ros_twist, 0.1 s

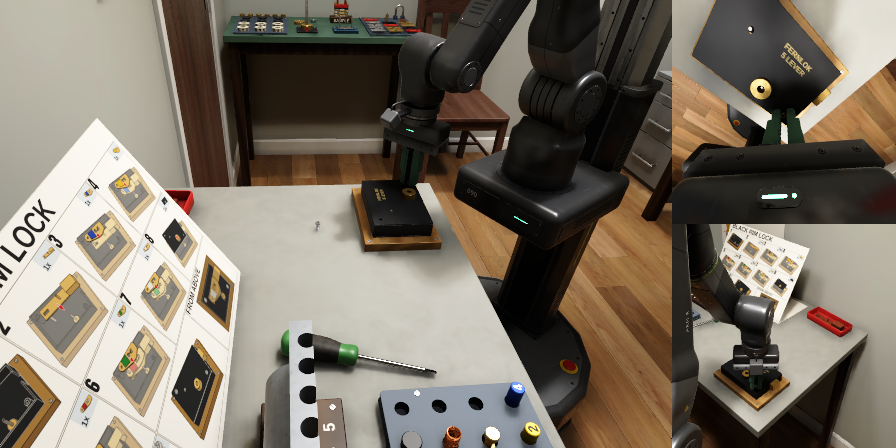R 365 -89 60, 0 0 -100, 27 -96 0, 8. Base. Camera 942 434 489, -50 -65 -58, -81 59 3

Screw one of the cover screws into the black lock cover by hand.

twist: {linear: {x: 0.000, y: 0.000, z: 0.000}, angular: {x: 0.00, y: 0.00, z: -0.17}}
gripper: {position: 0.023}
cmd_vel: {linear: {x: 0.000, y: 0.000}, angular: {z: 0.00}}
